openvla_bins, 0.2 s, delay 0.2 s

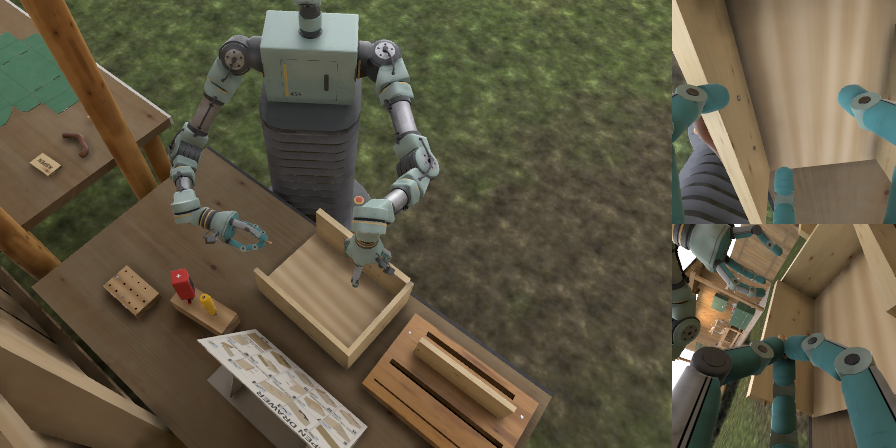R -211 45 1363, 93 36 -9, -10 49 87, 1, tips 0 -8 146, 8 4 146, -8 4 146. L 72 117 1308, -3 53 85, -35 79 -50, 90, tips 0 53 146, 46 -26 147, -46 -26 147. Base. Camera 2141, 2 -52 -86

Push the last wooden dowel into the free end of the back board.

129 128 128 128 128 128 1 128 128 128 128 128 128 128 128 128 129 128 128 128 128 128 162 128 128 128 128 128 128 128 128 128 133 135 107
